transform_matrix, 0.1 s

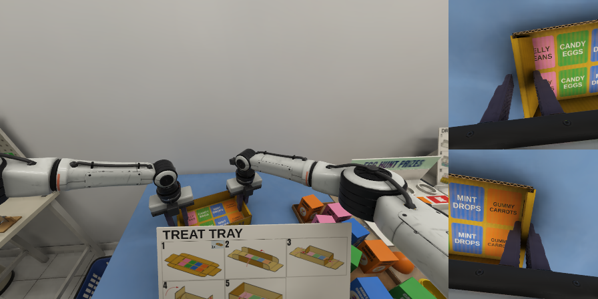R 568 -74 815, 2 0 -100, 34 -94 0, 9. L 475 166 835, 1 -1 -100, 34 -94 1, 36. Base. Camera 156 0 1375, 84 0 -54, 0 -100 0
right matrix: 0.940 0.341 0.015 0.568 0.341 -0.940 0.004 -0.074 0.016 0.001 -1.000 0.815; gripper: 0.009
left matrix: 0.939 0.343 0.010 0.475 0.343 -0.939 -0.010 0.166 0.005 0.013 -1.000 0.835; gripper: 0.036
base: 0.000 0.000 0.000

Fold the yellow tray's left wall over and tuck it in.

right matrix: 0.940 0.341 0.008 0.566 0.341 -0.940 0.000 -0.076 0.007 0.003 -1.000 0.800; gripper: 0.007
left matrix: 0.939 0.343 -0.001 0.477 0.343 -0.939 -0.012 0.168 -0.005 0.011 -1.000 0.833; gripper: 0.007
